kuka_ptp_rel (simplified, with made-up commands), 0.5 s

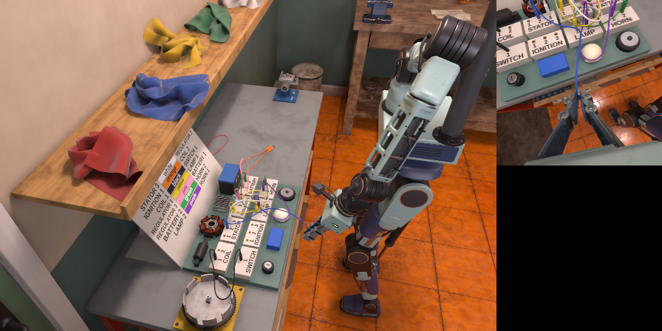R joints -91 53 -19 111 -34 23 116, 270 400 843, 45 -11 -89, -11 -99 7, 8. Torso joints 434. Base. Camera 244 1104 1721, 21 -72 -66, -97 -25 -3

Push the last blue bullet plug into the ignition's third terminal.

PTP_REL {A1 6.88, A2 -10.76, A3 -1.35, A4 -1.06, A5 -2.56, A6 6.45, A7 -10.10}
GRIP(0.0)
